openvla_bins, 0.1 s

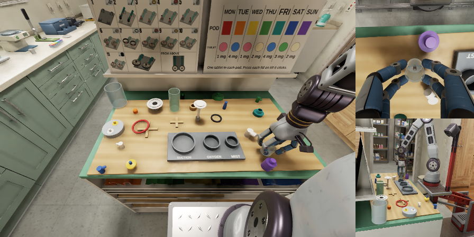R 356 111 501, 0 68 73, -100 0 0, 28, tips 18 -22 146, 18 22 147, -18 22 147, -18 -21 146. Base. Head 0 47. Camera 491, 0 -68 -73

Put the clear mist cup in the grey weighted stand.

128 128 128 128 128 128 40 128 130 128 128 127 128 128 127 128 128 129 128 128 128 128 128 128
